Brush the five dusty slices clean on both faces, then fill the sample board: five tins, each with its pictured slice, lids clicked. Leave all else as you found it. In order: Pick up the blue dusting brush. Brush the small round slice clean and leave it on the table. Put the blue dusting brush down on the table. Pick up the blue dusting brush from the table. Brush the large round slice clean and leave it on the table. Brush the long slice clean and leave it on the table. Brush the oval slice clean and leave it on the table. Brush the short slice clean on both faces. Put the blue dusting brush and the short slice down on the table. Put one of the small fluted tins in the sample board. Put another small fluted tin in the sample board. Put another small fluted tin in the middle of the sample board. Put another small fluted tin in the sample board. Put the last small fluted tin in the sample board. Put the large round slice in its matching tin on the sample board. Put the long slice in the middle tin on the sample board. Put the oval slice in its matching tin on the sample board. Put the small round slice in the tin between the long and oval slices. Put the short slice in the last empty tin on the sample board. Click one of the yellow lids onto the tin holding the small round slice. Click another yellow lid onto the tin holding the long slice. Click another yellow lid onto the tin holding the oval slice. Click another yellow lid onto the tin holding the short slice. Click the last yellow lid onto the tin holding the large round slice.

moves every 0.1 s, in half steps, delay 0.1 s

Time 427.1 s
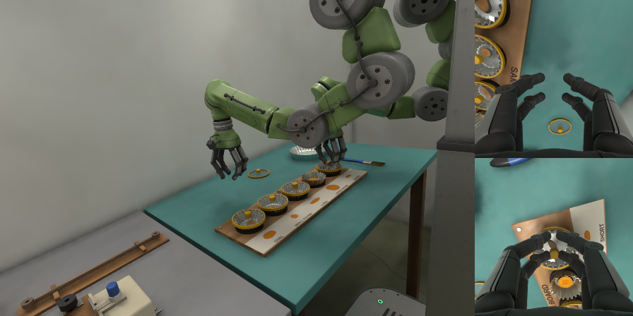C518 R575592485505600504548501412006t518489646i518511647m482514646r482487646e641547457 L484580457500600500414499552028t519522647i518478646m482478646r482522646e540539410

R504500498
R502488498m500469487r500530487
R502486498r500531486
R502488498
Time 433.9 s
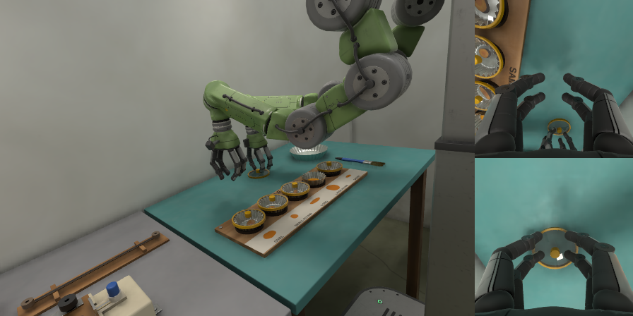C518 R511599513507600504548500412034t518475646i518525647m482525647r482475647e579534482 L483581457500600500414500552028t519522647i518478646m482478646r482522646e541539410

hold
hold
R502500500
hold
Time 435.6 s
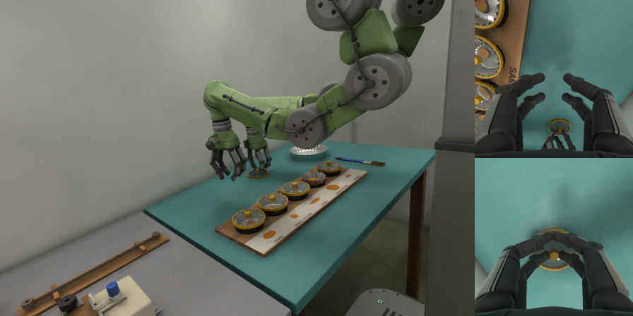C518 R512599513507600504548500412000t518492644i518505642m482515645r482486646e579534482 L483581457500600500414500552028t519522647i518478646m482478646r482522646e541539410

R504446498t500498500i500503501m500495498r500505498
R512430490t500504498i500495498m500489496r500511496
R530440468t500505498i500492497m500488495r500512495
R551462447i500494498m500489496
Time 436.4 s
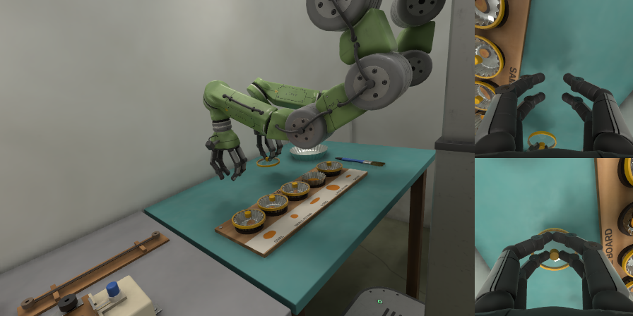C518 R524585500506600505548501412000t518491644i518505643m482515646r482486646e593537474 L483581457500600500414500552028t519522647i518478646m482478646r482522646e541539410

R575496421t500502499i500498499m500489496
R577494423
R577494423
R575496423
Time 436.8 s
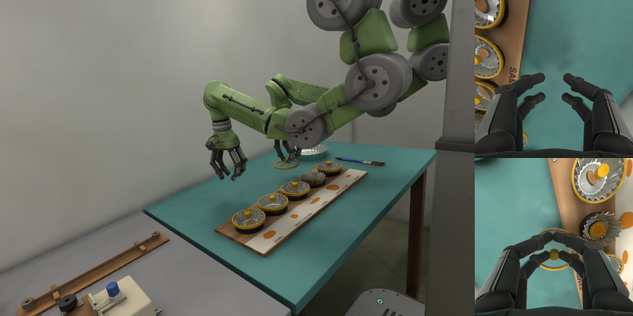C518 R540583484506600505548501412000t518492644i518506643m482515646r482486646e609540466 L483581457500600500414500552028t519522647i518478646m482478646r482522646e540539410

R573498423t500495502i500506502m500498499r500502499
R565502433
R541518458t500498501i500503501m500495498r500505498
R516532484t500504498i500496498m500490496r500510496
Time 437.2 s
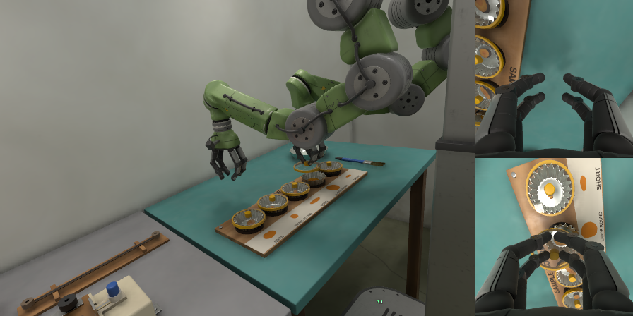C518 R554583469506600505548501413004t518488645i518509644m482515646r482485646e624542461 L484581457500600500414500552028t519522647i518478646m482478646r482522646e540539410

R504526498t500505498i500493498m500488496r500512496
R502512500i500494498m500489496r500511496
Ri500497499
hold
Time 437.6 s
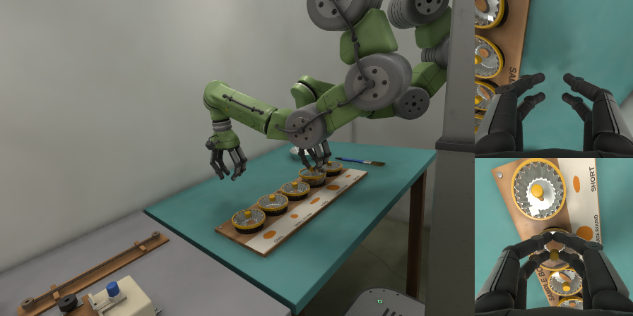C518 R556588467507600504548500412000t518492644i518505643m482515645r482486646e626545461 L483581457500600500414500552028t519522647i518478646m482478646r482522646e540539410

Rt500495502i500507503m500498500r500502500
hold
Rt500498501i500503501m500495498r500506498
Rt500504498i500494497m500489495r500511495
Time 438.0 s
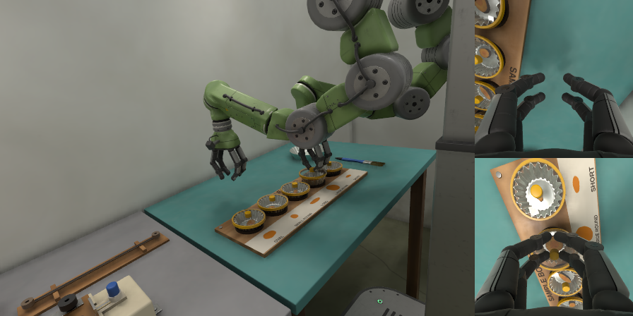C518 R556588467507600504548500412005t518488645i518510645m482515646r482485646e626545461 L484581457500600500414500552028t519522647i518478646m482478646r482522646e540539410

Rt500505497m500488495r500512495
Rt500504498m500489496
R506504500r500511496
R508512500t500501500
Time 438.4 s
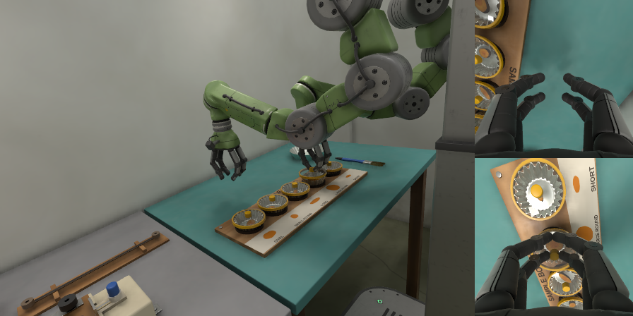C518 R556588467507600504548500412000t518492643i518505643m482515645r482486646e626545461 L483581457500600500414500552028t519522647i518478646m482478646r482522646e540539410

R508518500
R504518500
R502518500
R502518500
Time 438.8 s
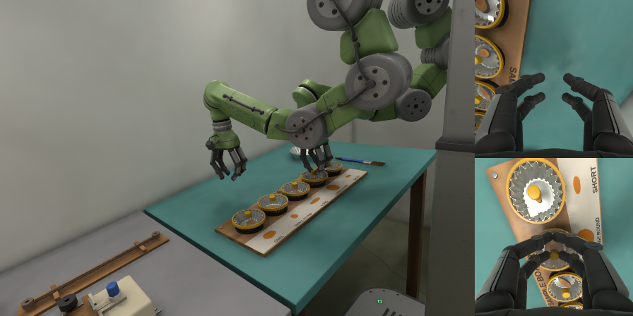C518 R557591467507600504548500412000t518491643i518505643m482515645r482486646e627546461 L484581457500600500414500552028t519522647i518478646m482478646r482522646e540539410

R504526498
R504532498
R504532500
Rm500490498
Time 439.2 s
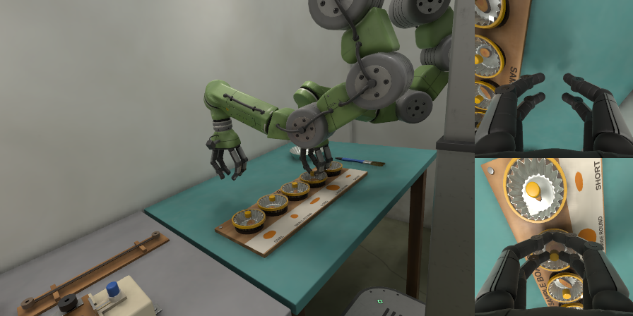C518 R556592467504600504548501412000t518491643i518505643m482514644r482486644e628548461 L484580457500600500414500552028t519522647i518478646m482478646r482522646e540539410

R506510500r500510498
R506488500
R506482500
R504482500
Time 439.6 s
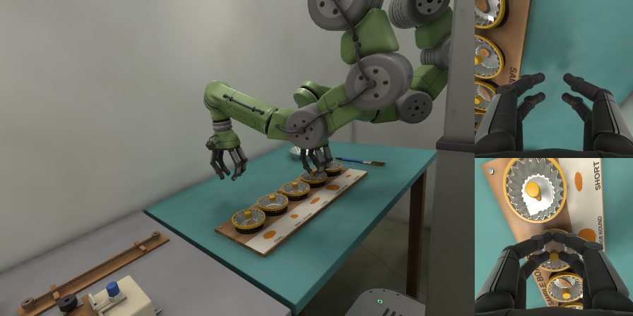C518 R557591467506600504548500412000t518491643i518505643m482514645r482486645e628547461 L483581457500600500414500552028t519522647i518478646m482478646r482522646e540539410

Rr500511496
hold
hold
hold
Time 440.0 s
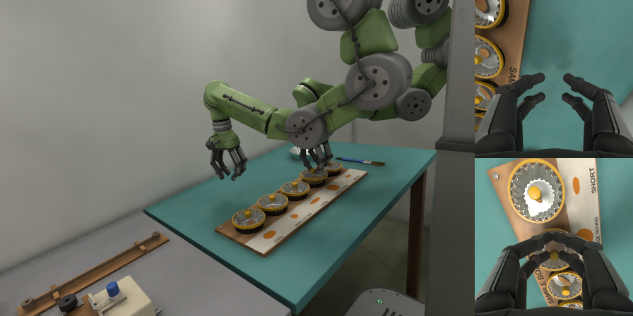C518 R557589467507600504548500412000t518491643i518505643m482514645r482486645e627546461 L484581457500600500414500552028t519522647i518478646m482478646r482522646e540539410

hold
hold
hold
hold
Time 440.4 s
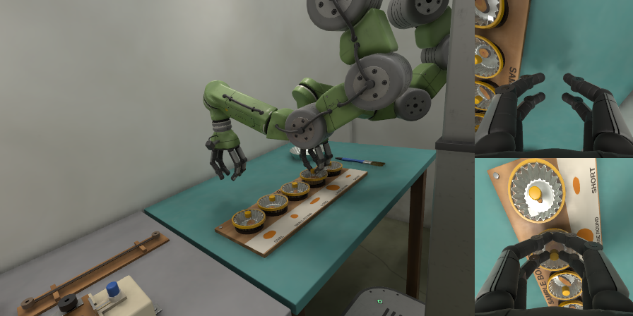C518 R557589467507600504548500412000t518491643i518505643m482514646r482486645e627546461 L483581457500600500414500552028t519522647i518478646m482478646r482522646e540539410

R502506498
R502510500
R500508500
hold
R502500498
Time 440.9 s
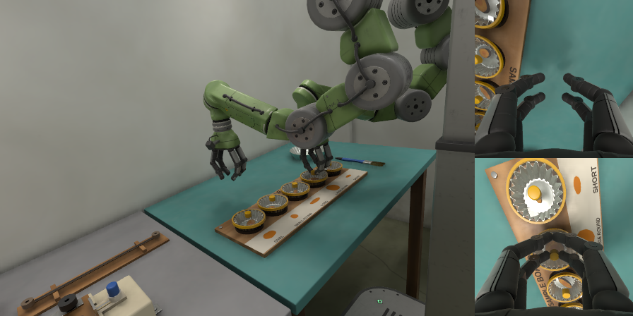C518 R557591467507600504548500412000t518491643i518505643m482514646r482486645e627547461 L483581457500600500414500552028t519522647i518478646m482478646r482522646e540539410

hold
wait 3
Rt500497501i500503501m500494498r500506498
Rt500491502i500511503m500502500r500497500
Rt500487503i500516504m500507501r500493501
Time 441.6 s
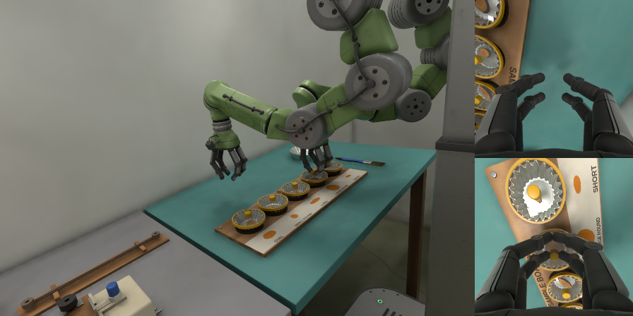C518 R557591467507600504548500412000t518491644i518506643m482515646r482486645e627547461 L483581457500600500414500552028t519522647i518478646m482478646r482522646e540539410

Rm500508501r500492501
Rm500506501
Rr500497500
hold
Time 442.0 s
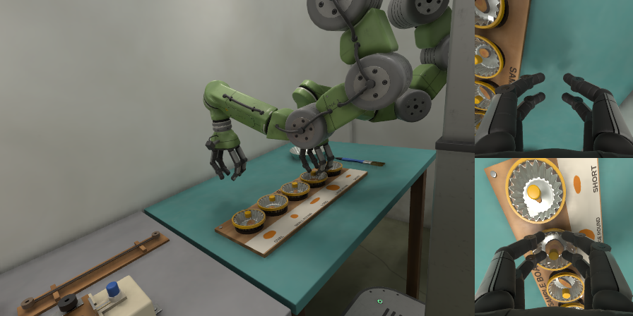C518 R557591467507600504548500412026t518479647i518521646m482522647r482479646e627547461 L483581457500600500414500552028t519522647i518478646m482478646r482522646e540539410

hold
hold
R502476498t500497500i500504500m500503500r500497500
R506452494t500491500i500509500m500509500r500491500
R518438480t500489500i500511500m500510500r500490500
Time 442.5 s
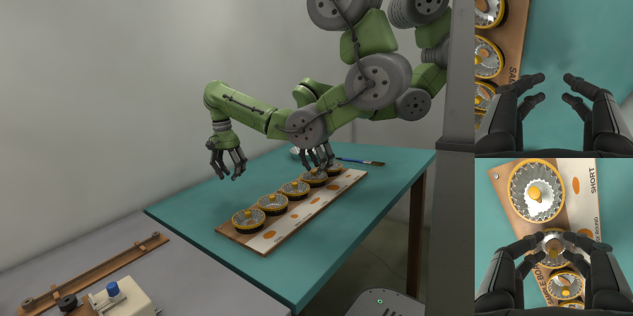C518 R557588467507600504548500412031t518477647i518523647m482524647r482476646e627546461 L483581457500600500414500552028t519522647i518478646m482478646r482522646e540539410

R532436466t500492500
R541432456
R539436458
R524460472
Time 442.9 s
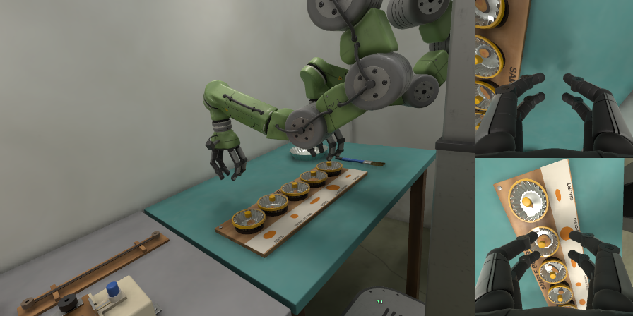C518 R563574460506600504548501412049t518467647i518533647m482532647r482468646e632537461 L484581457500600500414500552028t519522647i518478646m482478646r482522646e540539410

hold
hold
R500500500
hold
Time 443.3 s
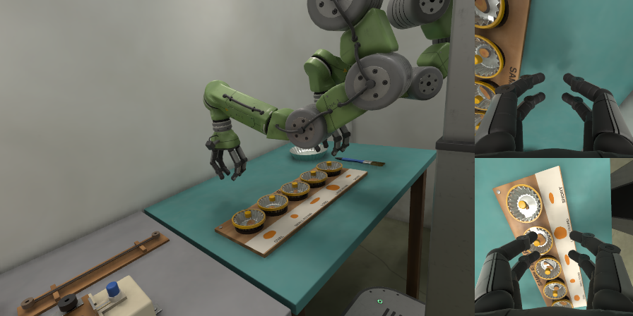C518 R565571458507600504548500412050t518467647i518533647m482533647r482467646e634531461 L483581457500600500414500552028t519522647i518478646m482478646r482522646e540539410

hold
hold
hold
hold
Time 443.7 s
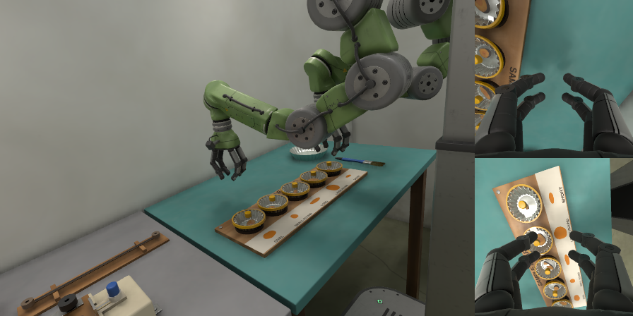C518 R565571458507600504548500412050t518467647i518533647m482533647r482467646e634531461 L484581457500600500414500552028t519522647i518478646m482478646r482522646e540539410

hold
hold
hold
hold
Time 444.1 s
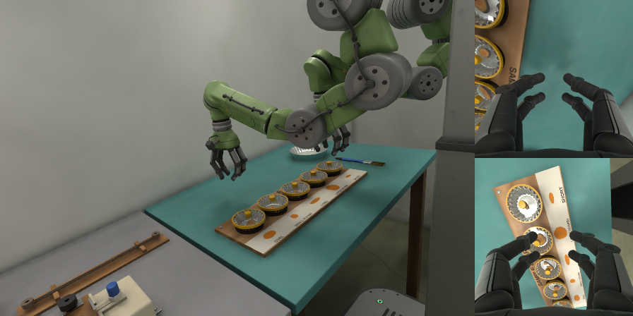C518 R565571458507600504548500412050t518467647i518533647m482533647r482467646e634531461 L483581457500600500414500552028t519522647i518478646m482478646r482522646e540539410

hold
hold
hold
hold
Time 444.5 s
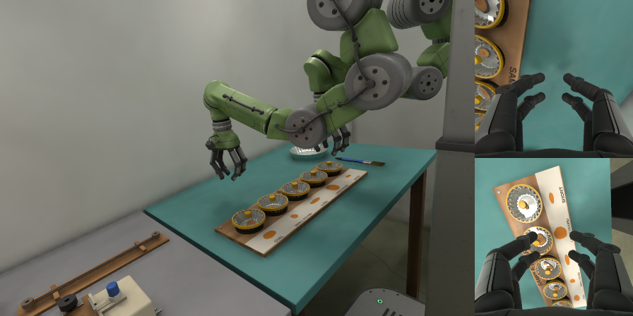C518 R565571458507600504548500412050t518467647i518533647m482533647r482467646e634531461 L483581457500600500414500552028t519522647i518478646m482478646r482522646e540539410

done
